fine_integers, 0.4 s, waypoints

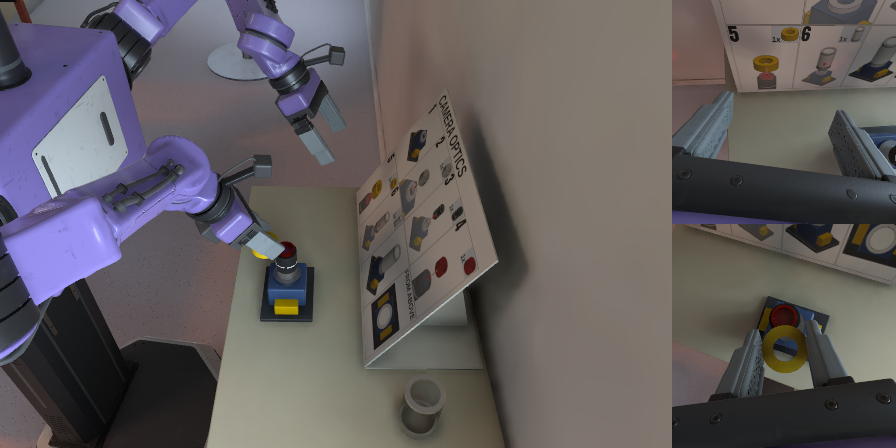R 388 -11 157, 45 32 -83, 59 -81 0, 41. L 459 215 194, 53 -4 -85, -8 -100 0, 94. Camera 555 -558 749, -8 71 -70, 99 13 3
38848,-1096,15692,-27111,-8835,-8183,4120,45857,21541,19435,29998,-1177,8673,9352

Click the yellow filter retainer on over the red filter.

40097,-294,15554,-27026,-8838,-8249,3127,45849,21543,19435,29995,-1176,8674,9352
